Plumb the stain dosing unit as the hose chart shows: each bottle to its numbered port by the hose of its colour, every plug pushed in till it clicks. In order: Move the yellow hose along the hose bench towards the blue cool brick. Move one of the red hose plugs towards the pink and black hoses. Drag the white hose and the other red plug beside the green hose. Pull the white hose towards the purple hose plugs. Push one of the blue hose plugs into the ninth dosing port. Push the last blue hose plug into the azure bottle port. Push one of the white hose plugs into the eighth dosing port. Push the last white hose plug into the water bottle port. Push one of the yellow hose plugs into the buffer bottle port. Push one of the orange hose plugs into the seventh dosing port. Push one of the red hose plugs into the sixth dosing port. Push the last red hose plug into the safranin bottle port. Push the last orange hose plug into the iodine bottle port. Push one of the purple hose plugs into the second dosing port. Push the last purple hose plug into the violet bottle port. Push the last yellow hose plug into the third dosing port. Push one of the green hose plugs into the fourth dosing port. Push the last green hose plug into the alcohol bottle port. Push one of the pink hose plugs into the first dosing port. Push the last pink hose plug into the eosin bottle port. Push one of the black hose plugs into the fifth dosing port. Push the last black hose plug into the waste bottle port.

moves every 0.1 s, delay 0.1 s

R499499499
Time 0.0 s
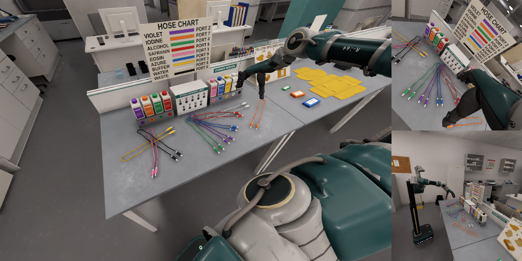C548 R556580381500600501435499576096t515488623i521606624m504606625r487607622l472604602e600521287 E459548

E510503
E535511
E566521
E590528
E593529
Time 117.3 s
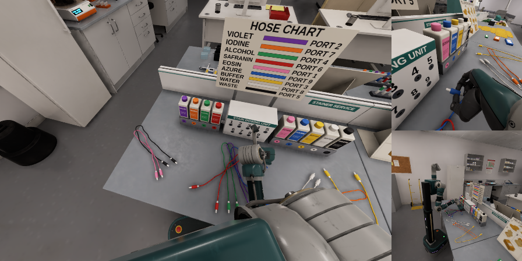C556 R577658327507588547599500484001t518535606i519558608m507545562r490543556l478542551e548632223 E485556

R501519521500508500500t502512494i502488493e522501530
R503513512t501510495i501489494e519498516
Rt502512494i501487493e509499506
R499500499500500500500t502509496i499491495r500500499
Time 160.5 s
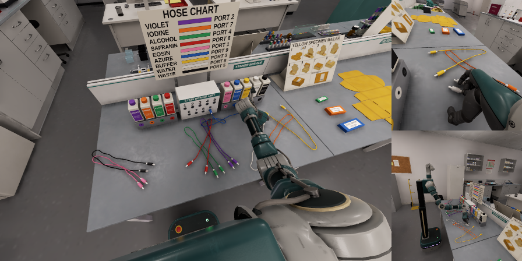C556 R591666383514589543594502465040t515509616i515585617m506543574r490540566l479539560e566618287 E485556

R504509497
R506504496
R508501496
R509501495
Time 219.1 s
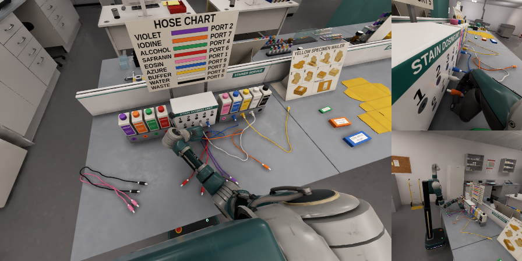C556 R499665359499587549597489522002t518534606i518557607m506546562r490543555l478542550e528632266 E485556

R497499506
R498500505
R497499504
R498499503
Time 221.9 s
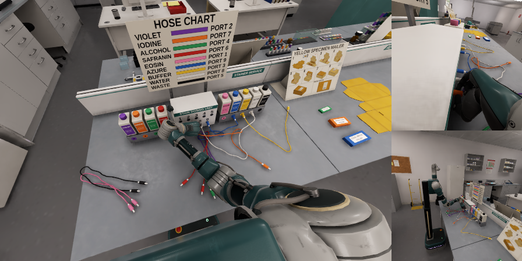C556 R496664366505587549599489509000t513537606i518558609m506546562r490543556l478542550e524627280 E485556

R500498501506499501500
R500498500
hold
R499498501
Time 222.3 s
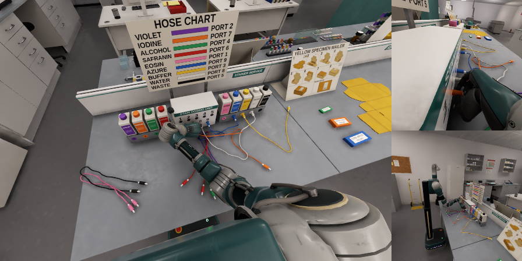C556 R497664365504585553599490510000t514536606i519558609m506546562r490543556l478542550e526628277 E485556

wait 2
Rt507524483i505475481m500499501r500500501l500500501
R499498500t506512492i503487490m500499505r500500503
Rt504497499i500502498m500499507r500497509l501498505
Rt504492501i499508499m500498507r500499506l501497508
R499498499t504491502i499509500m500500503r500499504
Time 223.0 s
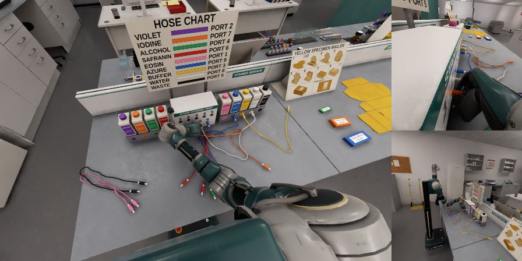C556 R497664365504585553599489510002t515534605i518559607m506544568r490541561l478540554e526628277 E485556

R500498497t502493501i499507500m500500502r500500504
R500491494500499500500t500498500i500502500m500500504r500500503
R500482488500497500500r500500502l500500501
R501478473500491501500t499501500
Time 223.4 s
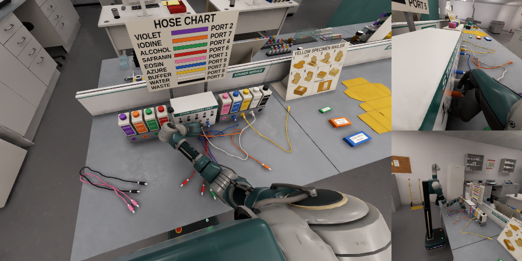C556 R497661364503584553599490511013t518527607i517567607m506543573r490541566l479539559e527629276 E485556

R504480460499484501500r500499500
R506485454499476501500e550511468
R504489457499472501500e557505472
R502494463499470500500e558499477
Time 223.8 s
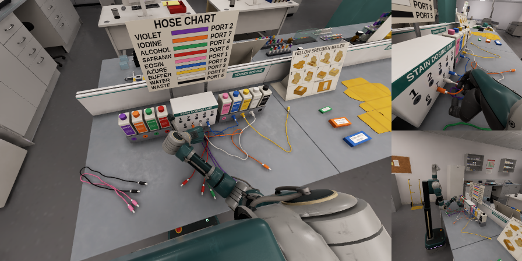C556 R498654349488585551593491535012t517527607i518567607m506543574r490540566l478539560e540633267 E485556

R500497469498469500500e555494482
R499499472498469500500e555489487
R499499474498469501500e554484493
R499499476498470501500e553479497
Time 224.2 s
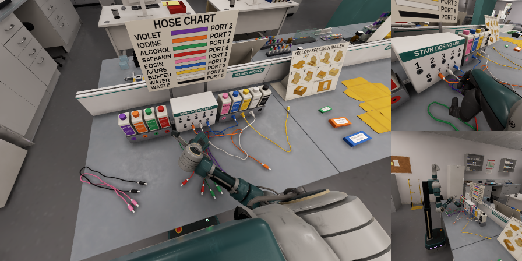C556 R497653337468586539570493571012t517527607i518567607m506543574r490540566l478539560e562631259 E485556

R499499477498470500500e551475502
R498499477498469500500
R498500476498469500500
R498500477498469499500
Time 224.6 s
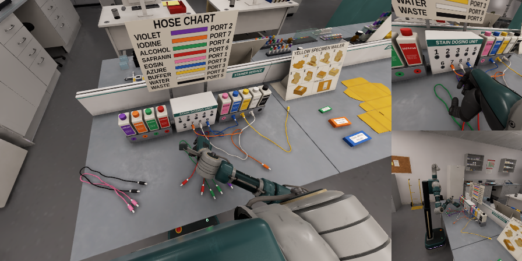C556 R496653327455587520533496594012t517527607i518567607m506543574r490540566l478539560e582622259 E485556

R498500477498470499500
R498499478498470499500
R498500477498469499500e529461523
R499501477499469499500e524461525
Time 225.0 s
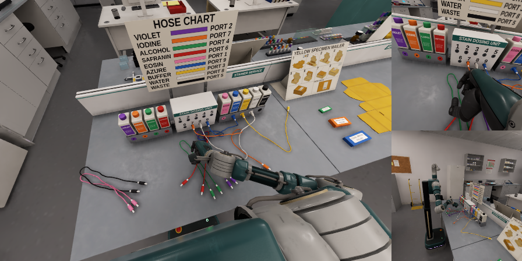C556 R495653317453588498492498600012t517527607i518567607m506543574r490540566l478539560e596609264 E485556

R499502476499470499500
R498505474499470499500
R498509472499471498500
R499515476499476498500
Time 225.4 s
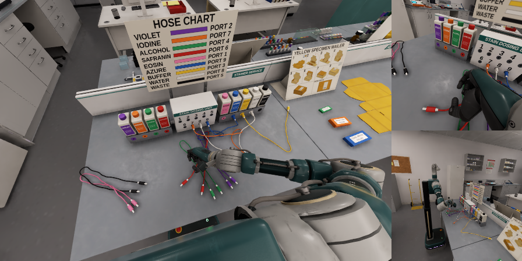C556 R494654305460589477451500587012t517527607i518567607m506543574r490540566l478539560e603595273 E485556

R499518482500483499500
R499513490500491500500
R499505495
hold
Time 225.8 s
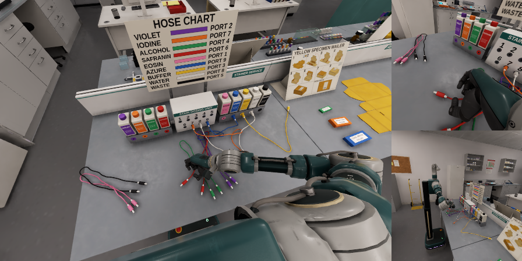C556 R494660299467589469434501575012t517527607i518567607m506543574r490540566l478539560e603592278 E485556

hold
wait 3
R499501499
hold
hold
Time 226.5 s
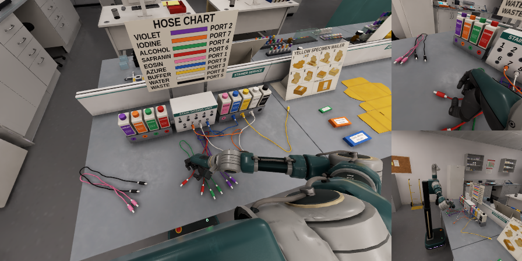C556 R494660299467589469434502575012t517527607i518567607m506543574r490540566l478539560e603592278 E485556

R499500499
hold
R498501498
R490507491
R483514484500499500500
R481517481
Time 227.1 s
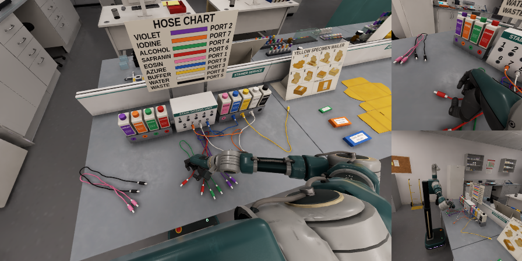C556 R493661298467589469434502575012t517527607i518567607m506543574r490540566l478539560e602594277 E485556

R484518485500499499500
R490517490
R495516495
R498514497
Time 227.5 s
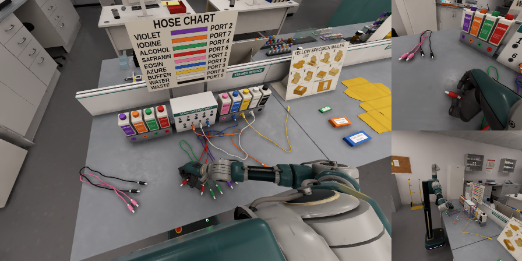C556 R487668292468589468433502574012t517527607i518567607m506543574r490540566l478539560e597603275 E485556

R499512498
R499507499
hold
R500503499t500501500
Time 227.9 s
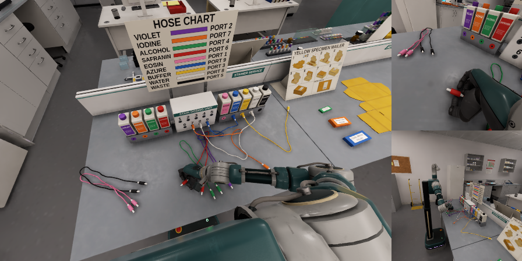C556 R486673292467589468433502574012t518527606i518566607m506543574r490540566l478539560e596605274 E485556

Rt500504499i500497499m500500499r500500499l501501499
Rt500507498i501494498m500500497r500500497l501500497
Rt500508498i501493498l501500497
Rt500505499m500500497r500500497l501500497
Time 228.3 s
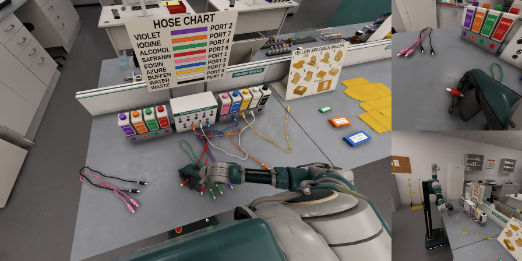C556 R487673292468589468433502574008t518531605i518564606m506543573r490540565l479539558e596605274 E485556

Rt500501500i500499501m500500497r500500497l501501497
Rt499496502i499503502m500500497
Rt499497502r500501498l500501499
Rt499499501i499501502m500501500r500501501l500500501
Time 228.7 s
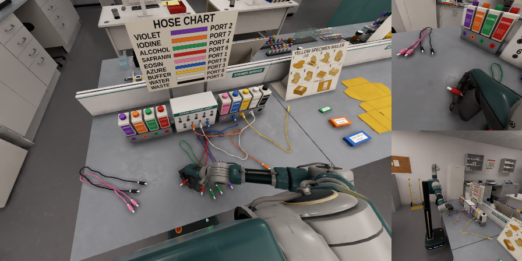C556 R487673292468589468433502574003t518534604i519560605m506543569r490540561l479540555e596605274 E485556

R500503499t500505499i501495500
Rt501511495i502490496m500501500r500501500l499500500
R500504499t501516493i502486494m500500497r500501498l500501498
Ri502487494r500500497
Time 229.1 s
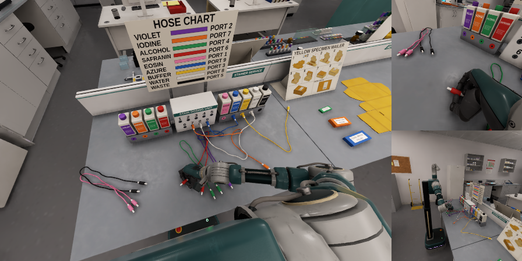C556 R487673292467589469433502574002t518535604i519559606m506544569r490541561l479540555e596605274 E485556

Rm500500497r499500497l501501498
Rt501514493m500500497l500501498
Rt501514493m500501498r500501498
R500503499i502487494m500501498r500501498l500500498
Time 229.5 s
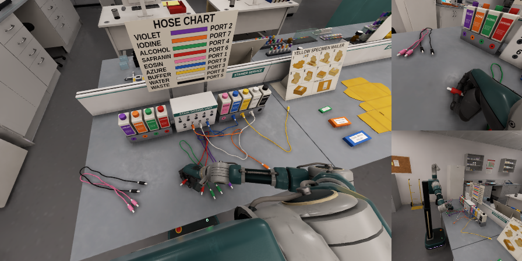C556 R486673292467589469433502574000t518536604i519559606m506544565r490541558l479541553e596605274 E485556

R500499499
R500493499
R500485499t502515492i503486492r500501499
R499477499t501511495i502489495l500501500
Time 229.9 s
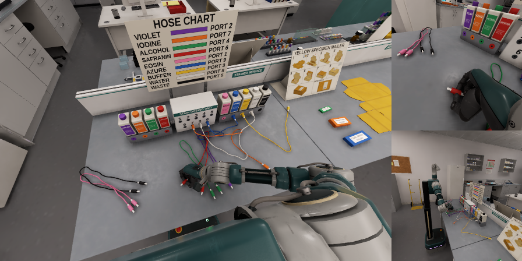C556 R487672292468589468433502574001t518537605i518559607m506545563r490542556l478541551e596605274 E485556

R499473499t501506497i501493497m500500499
R499472499t501506498
R499481499
hold
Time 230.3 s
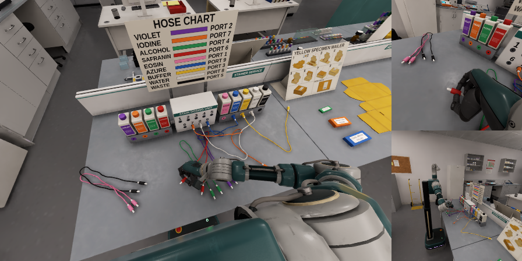C556 R487662292468589468433502574001t517536605i518559607m506545562r490543556l478542551e598601275 E485556

hold
R500500499
hold
hold
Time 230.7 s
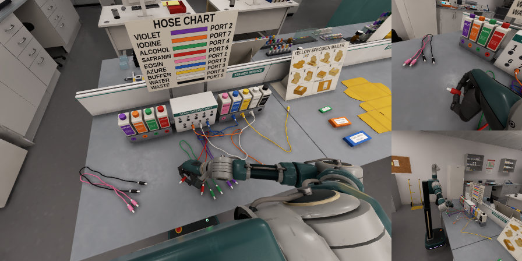C556 R487660292468589468433502574001t517536606i518559607m506545562r490543556l478542551e598601276 E485556

hold
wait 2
R499491509500510501500
R500483520501521501500e502505486
R502482524502528501500e499512479
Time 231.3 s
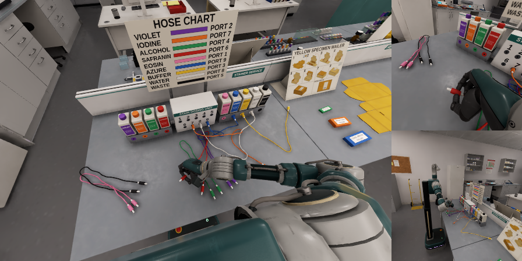C556 R487658295464589471440502580001t517536606i518559607m506545562r490543556l478542551e599601274 E485556

R502488523502530501500t501509496i502491496m500500501e494519475
R502493520502531501500t501511494i502490495
R502496519502531501500t501512493i502489494
R502498518502531501500t502514493i502487493
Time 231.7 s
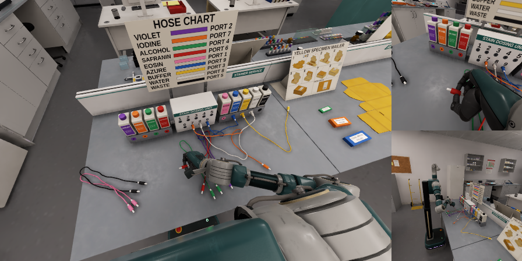C556 R488654305455589490477499597001t517536606i519559607m506545563r490543556l478542551e596608265 E485556

R502500518502531500500t502515492i503486492e471530473
R501500518502531500500t502516491i503485491e466530476
R501500518502531500500e461529479
R501500518502531499500t503515491e456528481
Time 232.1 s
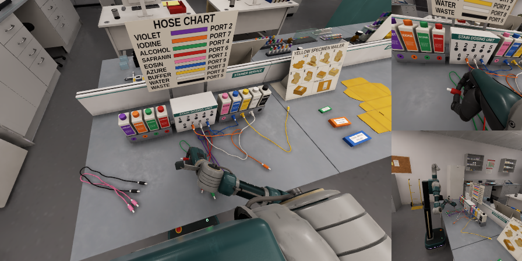C556 R489653313454588512519497598000t517536605i519559607m506545563r490543556l478542551e585620255 E485556

R501500518502531499500e453525484
R501500518502531499500e450522489
R501501519502532499500e448518494
R500502521502531498500e446515500
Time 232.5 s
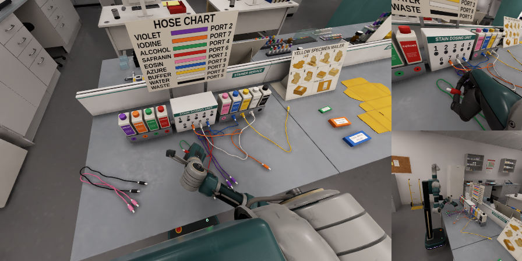C556 R490653322464588532558494581001t518536605i520559607m506545563r490543556l478542551e567630249 E485556

R499502524502531498500e445511506
R498505530502531498500e444507514
R496509536501530498500e444502522
R494514541501525498500e449498529
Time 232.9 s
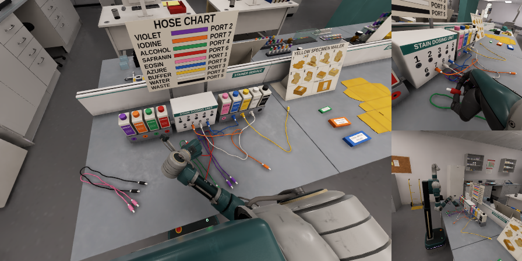C556 R491655333483587545587491549001t518536605i520559607m506545563r490543556l478542551e545635251 E485556

R492518543501519499500e457494531
R493520535501511499500e471493527
R493518524500505500500e487494523
R496511511e497496514
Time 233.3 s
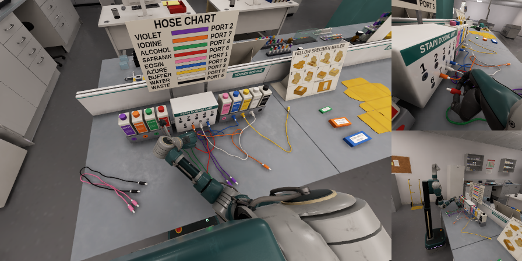C556 R490663349496587549596489527001t518536605i520559607m506545563r490543556l478542551e528633262 E485556

hold
R500500499t502514492i501487492
Rt502509495i501491495m500500499
Rt502506497i498493496
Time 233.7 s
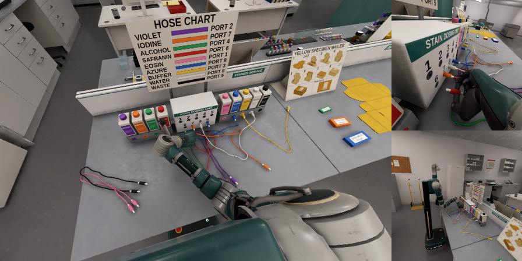C556 R489665351496587548596490526000t517536606i525558607m506545563r490543556l478542551e527632265 E485556

Rt503507497
Ri498494497
Rm500500501
hold
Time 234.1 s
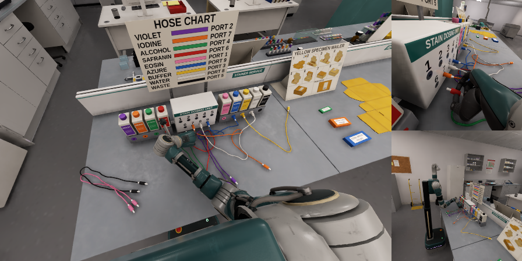C556 R489665351496587548596490526001t518535606i519559607m506545562r490543556l478542551e527632265 E485556

hold
hold
R498500504e499498507
R497501510501501499500e498496514
R497501513e498495518
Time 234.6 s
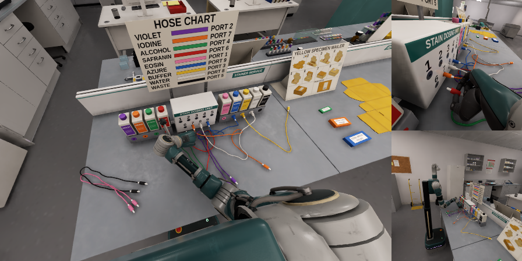C556 R489665351496587548596490526001t518535606i518559607m506545563r490543556l478542551e527632266 E485556

R497501511500501499500e498495516
R498500508500501500500e498496512
R498499506
R498499505
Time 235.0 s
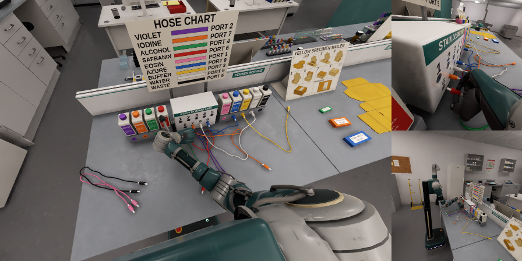C556 R488665356498587549596489525001t518535606i518559607m506545563r490543556l478542551e527630272 E485556

R497499505
R498500505
R498499504
hold
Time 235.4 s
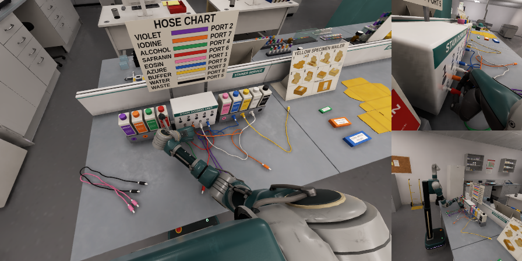C556 R487665359498587549596489525001t518535606i518559607m506545563r490543556l478542551e525629274 E485556

Rt502510495i501493497
R499499501t502511494i501491496
Rt502513493i502490495
Rt503514492i503488494
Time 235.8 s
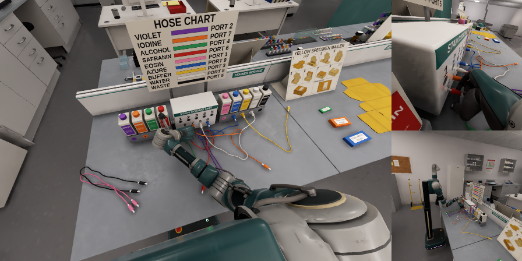C556 R487665359498587549596489525001t518536606i518559607m506545563r490543556l478542551e525629274 E485556

Rt503515491i503486492
Rt503516490i502485491
Rt503516491
hold
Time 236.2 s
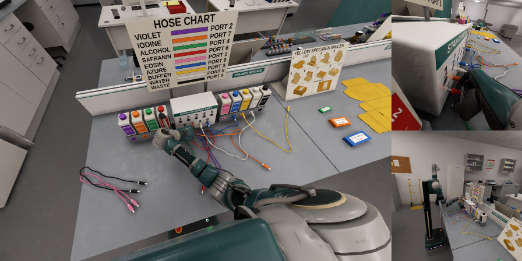C556 R487665360498587549596489525000t517536606i519559607m506545563r490543556l478542551e525629274 E485556

hold
R498497501500502500500t504519488i504483489
R497495502500505500500t505525482i506478484e493495510
R495495505500507500500i506477483e491492515
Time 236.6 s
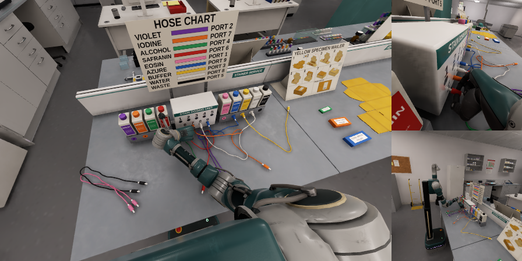C556 R487665360498587549597489524000t517537606i518559607m506545563r490543556l478542551e524629275 E485556

R495495507501507500500t505526481i506476483e490491517
R495496508501507500500t505526481i506476482e489491515
R494495509501506500500e490491515
R494496509501504500500e492491514
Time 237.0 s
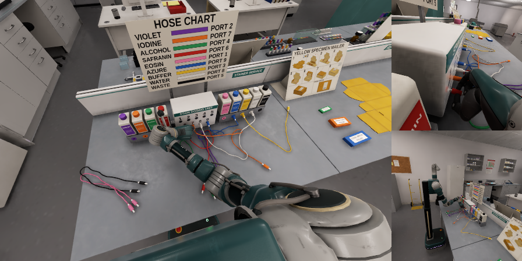C556 R486665361503587549598489514000t516537605i518559608m506545563r490543556l478542551e521626280 E485556

R495496510501502501500e495492513
R496497509501501501500e498493511
R496498509e500494511
R498498509t508525482i506474481e502495510
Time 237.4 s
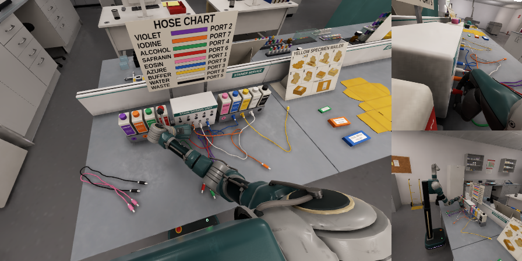C556 R485665362505587548599489509000t514538605i518560608m506545563r490543556l478542551e520624284 E485556

R499498508e503496509
R500497505e501499504
R500497503e499501500
R500498501503499501500
